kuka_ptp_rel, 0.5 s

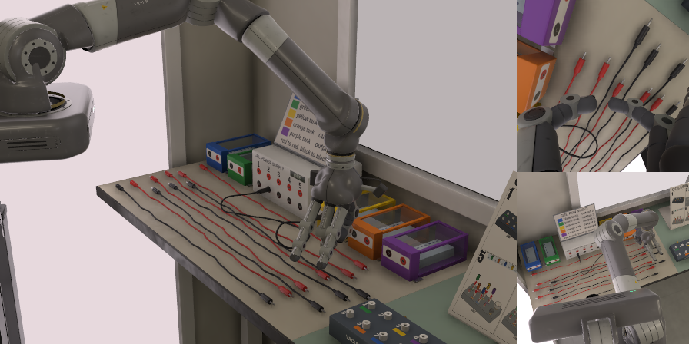R joints -30 76 -52 86 49 64 69, 655 -54 849, -3 -3 -100, -64 -77 5, 15, tips 0 -20 158, 30 125 157, 0 18 161, -30 125 157. Torso joints 889. Base. Camera 293 -1493 1590, 13 92 -36, 99 -14 -1

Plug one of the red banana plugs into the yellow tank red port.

PTP_REL {A1 1.67, A2 1.09, A3 -0.18, A4 -2.90, A5 -0.92, A6 1.56, A7 1.39}
GRIP(15.0)
